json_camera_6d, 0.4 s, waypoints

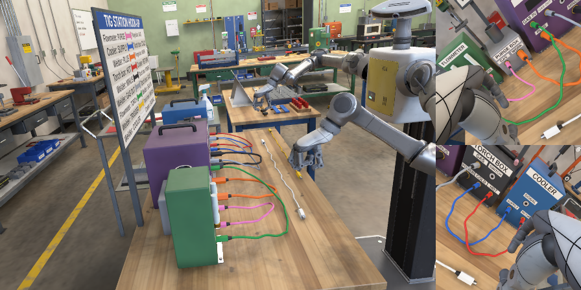R 249 -194 1725, 9 93 36, -99 11 -4, 16, tips 16 28 122, 18 73 123, 7 47 80, -11 43 71. L 287 81 998, 9 93 35, 100 -9 -2, 17, tips 16 -28 122, 17 -74 124, 7 -47 80, -11 -43 71. Base. Camera 650, -9 -93 -36
{"right": {"position": [0.249, -0.194, 1.725], "rotation": [0.081, 0.352, -0.933, -0.993, 0.109, -0.045], "gripper": 0.016, "thumb": [0.016, 0.028, 0.122], "index": [0.018, 0.073, 0.123], "middle": [0.007, 0.047, 0.080], "ring": [-0.011, 0.043, 0.071]}, "left": {"position": [0.287, 0.081, 0.998], "rotation": [-0.009, -0.355, 0.935, 0.996, -0.086, -0.024], "gripper": 0.017, "thumb": [0.016, -0.028, 0.122], "index": [0.017, -0.074, 0.124], "middle": [0.007, -0.047, 0.080], "ring": [-0.011, -0.043, 0.071]}, "base": [0.000, 0.000, 0.000]}

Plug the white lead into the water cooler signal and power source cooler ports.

{"right": {"position": [0.238, -0.187, 1.721], "rotation": [0.081, 0.354, -0.932, -0.992, 0.117, -0.042], "gripper": 0.016, "thumb": [0.016, 0.028, 0.122], "index": [0.018, 0.073, 0.123], "middle": [0.007, 0.047, 0.080], "ring": [-0.011, 0.044, 0.070]}, "left": {"position": [0.276, 0.091, 0.996], "rotation": [-0.009, -0.359, 0.933, 0.995, -0.095, -0.026], "gripper": 0.017, "thumb": [0.016, -0.028, 0.122], "index": [0.017, -0.074, 0.123], "middle": [0.007, -0.047, 0.080], "ring": [-0.011, -0.043, 0.071]}, "base": [-0.003, -0.002, 0.001]}
